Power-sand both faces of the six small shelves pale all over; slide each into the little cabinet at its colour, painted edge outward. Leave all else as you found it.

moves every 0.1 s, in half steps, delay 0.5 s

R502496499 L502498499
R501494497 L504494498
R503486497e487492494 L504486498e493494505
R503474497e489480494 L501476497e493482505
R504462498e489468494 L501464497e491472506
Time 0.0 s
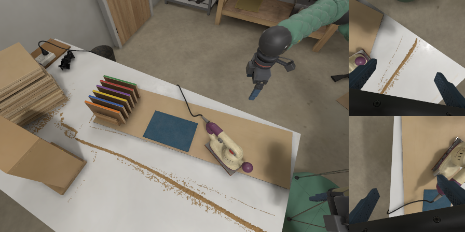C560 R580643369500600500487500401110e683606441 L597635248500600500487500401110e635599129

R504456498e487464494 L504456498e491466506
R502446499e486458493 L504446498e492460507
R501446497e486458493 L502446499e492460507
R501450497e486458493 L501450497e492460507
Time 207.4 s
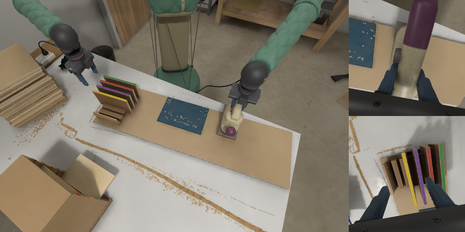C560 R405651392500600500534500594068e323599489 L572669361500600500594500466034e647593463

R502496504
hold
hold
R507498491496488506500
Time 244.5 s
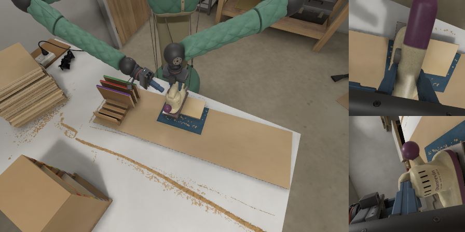C560 R487671387581523445481597513000e343595462 L503676395501600500593499464034e617595444

R524496495
R516496498
R513496501 L499508507500502500500
R516496513e517500484
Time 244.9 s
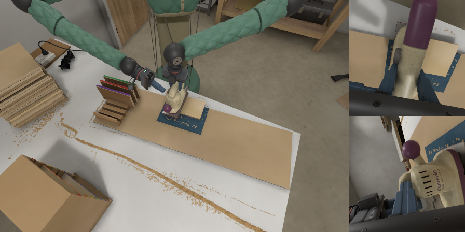C560 R490671387581523445481597513000e346594459 L503676395501600500593499464034e617595444

R521496524
R520496522
R512496513
R493496516
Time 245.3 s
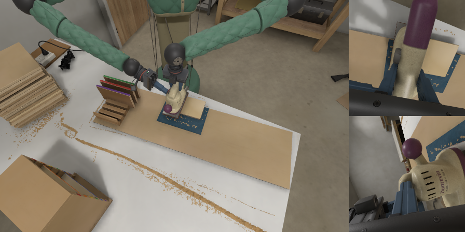C560 R492671386581523445481597513000e348594458 L503676395501600500594499465034e617595444

R476498521
R476498516
hold
hold
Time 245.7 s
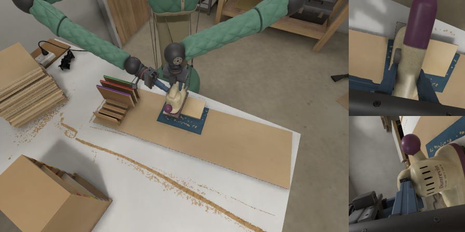C560 R493671388580523444481597513000e349592457 L503676395501600499594499465035e617594444

hold
R504496509502506499510 L500502506
R504496520503514501500 L500494506
R503496535503526503500e524486479 L500478506
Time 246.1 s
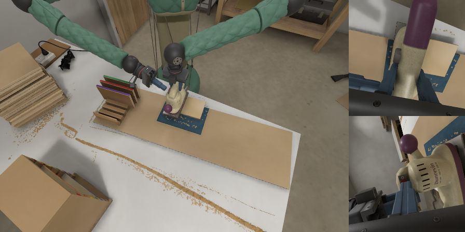C560 R490671391580523445481597513000e345594461 L503676395501600500594499465034e617594444

R504498548504538505511e521502478 L502464506
R504500557507544506500e523528478 L514452498e495496498
R502496559507548506509e527546472 L532450489e513486506
R505504561507548506500e543550461 L561468475e527492513
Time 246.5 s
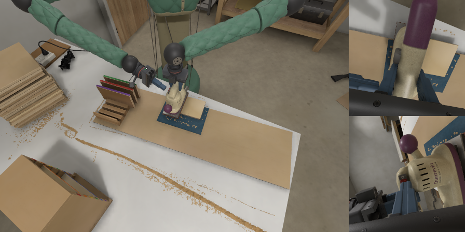C560 R490671392579523443482597514000e346591460 L503676395501600500594499465034e617594444

R511506558507546506511e563542448 L587478458e541498522
R520506550506546504500e584540436 L605484449e547502526
R530510546505546502513e601548431 L612488446500498500500e544504530
R541512542504542500500 L609488449e540502525
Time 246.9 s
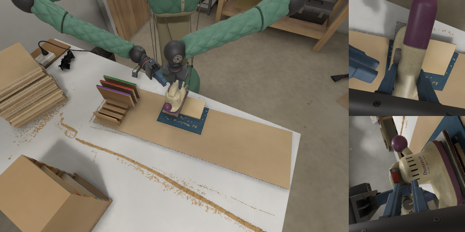C560 R490671401560528425484596523027e349595456 L505671394501600500593500464034e620592445

R546512540504542500513 L608486448e538506524
R548516539506542500500 L605486451e532508521
R546514540506540500512 L603486452e527504519
R534512530504528500500 L573490466500498500500e512510508
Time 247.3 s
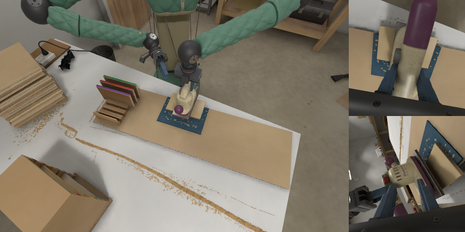C560 R492673412531534411489594532049e365604444 L523669386500600500593500464034e631591452

R520504518502518499500 L541486479e500506500
R508500510500512500500 L520484490e493508494
R505502511500510500500 L517486493499500498500e493512494
R509500511500510500500 L520486492e494504496
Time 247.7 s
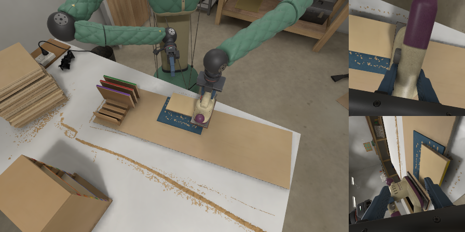C560 R502676421503539408500592539075e390618433 L546669374500600500593500464034e641591458

R517506515502508499500e539494484 L522490491e491506495
R524506516504506498500e574422464 L523490488e491510493
R515498511502508499510e601354457 L523484488e490504496
R510502513503518501500e617360463 L535488486e492506497
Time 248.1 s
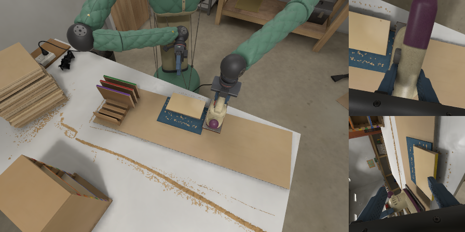C560 R506678424491540409505591540077e399623431 L556669369500600500594500465034e643592460

R517506521504526500513e634390478 L550486480e497510497
R521508526504526500500e624426491 L547486479e497514497
R517500521502520499500e583452497 L534482482e493504494
R506504515e537486500 L512490493e489510489
